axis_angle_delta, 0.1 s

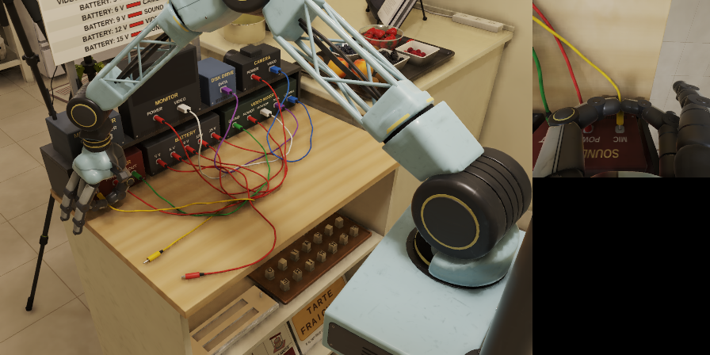R 854 105 28, 9 1 -100, 18 98 3, 0, tips 0 -13 158, 30 94 177, 0 8 161, -30 94 177. Camera -56 687 832, 48 -65 -59, -81 -59 0

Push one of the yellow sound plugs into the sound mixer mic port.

position: 0.2 0.0 0.3; rotation: 0.02 -0.71 0.70 1.5; thumb: 0.0 0.5 -0.2; index: 0.0 0.0 0.0; middle: 0.0 -0.7 -0.4; ring: 0.0 0.0 -0.1
